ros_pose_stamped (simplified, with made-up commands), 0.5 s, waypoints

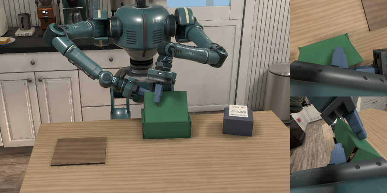R 480 -3 1006, 20 93 -31, 98 -21 -1, 0. L 550 7 1017, 34 -23 -91, -55 -84 1, 0. Base. Camera 1940 -184 1655, -91 9 -41, 11 99 -1
right_pose: {position: {x: 0.4800, y: -0.0035, z: 1.0060}, orientation: {x: -0.633, y: -0.506, z: -0.454, w: 0.371}}
right_gripper: {position: 0.0000}
left_pose: {position: {x: 0.5502, y: 0.0068, z: 1.0168}, orientation: {x: 0.937, y: -0.278, z: 0.200, w: 0.064}}
left_gripper: {position: 0.0000}
base: {forward: 0.0000, left: 0.0000, turn_left: 0.000}

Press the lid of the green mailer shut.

right_pose: {position: {x: 0.4774, y: -0.0031, z: 0.9876}, orientation: {x: -0.633, y: -0.505, z: -0.455, w: 0.370}}
left_pose: {position: {x: 0.5359, y: 0.0069, z: 1.0041}, orientation: {x: 0.938, y: -0.279, z: 0.196, w: 0.064}}
base: {forward: -0.0001, left: 0.0000, turn_left: 0.000}
